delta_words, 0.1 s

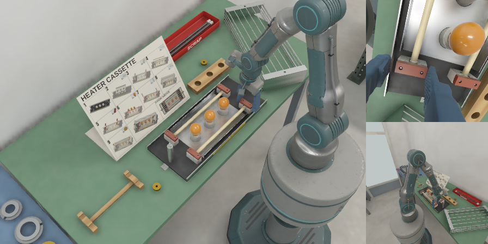R 217 1290 1032, -9 99 8, -73 -12 67, 64. Base. Camera 1347, -1 82 58, 100 2 0

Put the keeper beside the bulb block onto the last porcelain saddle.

R left 1 up 22 away 1 tipaway 0 B500500500
